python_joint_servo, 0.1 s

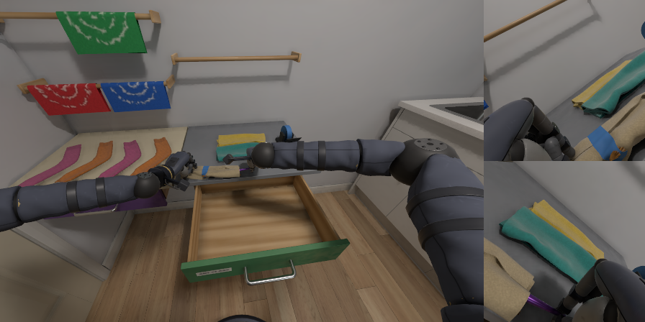R joints 95 25 -104 98 43 -66 83, 629 -40 823, 21 -1 -98, 97 10 20, 0, tips 15 39 125, 17 50 125, 6 45 63, -10 43 56, -22 42 51. L joints 89 58 -110 112 -5 -36 104, 628 191 829, 55 -23 -81, -79 18 -59, 0, tips 21 -44 81, 17 -48 125, 7 -43 75, -10 -40 66, -22 -39 60. Torso joints 537. Base. Head 0 39. Camera 136 0 1259, 78 0 -63, 0 -100 0
right.servo_j([1.659, 0.432, -1.816, 1.709, 0.748, -1.148, 1.448])
right.gripper.move(0.000)
right.move_thumb(0.015, 0.039, 0.125)
right.move_index(0.017, 0.050, 0.125)
right.move_middle(0.006, 0.045, 0.063)
right.move_ring(-0.010, 0.043, 0.056)
right.move_little(-0.022, 0.042, 0.051)
left.servo_j([1.555, 1.020, -1.916, 1.954, -0.096, -0.621, 1.814])
left.gripper.move(0.000)
left.move_thumb(0.021, -0.044, 0.081)
left.move_index(0.017, -0.048, 0.125)
left.move_middle(0.007, -0.043, 0.075)
left.move_ring(-0.010, -0.040, 0.066)
left.move_little(-0.022, -0.039, 0.060)
torso.move(0.537)
base.move(0.000, 0.000, 0.000)
head.move(-0.001, 0.681)

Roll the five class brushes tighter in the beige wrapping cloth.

right.servo_j([1.658, 0.444, -1.816, 1.712, 0.747, -1.141, 1.440])
right.move_thumb(0.018, 0.056, 0.119)
right.move_index(0.018, 0.042, 0.122)
right.move_ring(-0.011, 0.043, 0.055)
right.move_little(-0.021, 0.041, 0.051)
left.move_index(0.018, -0.048, 0.125)
left.move_middle(0.007, -0.043, 0.074)
left.move_little(-0.023, -0.039, 0.060)
